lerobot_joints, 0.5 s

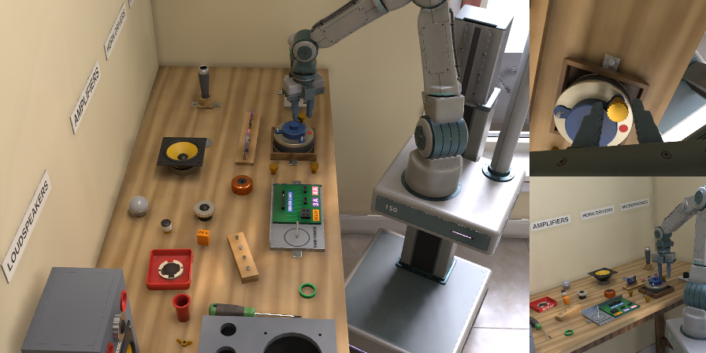R joints 138 19 60 120 -22 52 -117, 85 -398 86, 0 0 -100, -79 62 0, 34. Torso joints 396. Base. Camera 1470 295 1153, -66 -39 -64, -51 86 0
{"j1.pos": 137.6, "j2.pos": 19.2, "j3.pos": 59.9, "j4.pos": 120.2, "j5.pos": -21.7, "j6.pos": 51.7, "j7.pos": -117.2, "grip.pos": 30, "t1.pos": 395.6, "forward.pos": 0.0, "left.pos": 0.0, "turn_left.pos": 0.0}

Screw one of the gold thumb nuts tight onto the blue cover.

{"j1.pos": 139.2, "j2.pos": 20.3, "j3.pos": 62.2, "j4.pos": 120.2, "j5.pos": -23.2, "j6.pos": 52.1, "j7.pos": -127.4, "grip.pos": 30, "t1.pos": 395.6, "forward.pos": 0.1, "left.pos": 0.0, "turn_left.pos": 0.0}
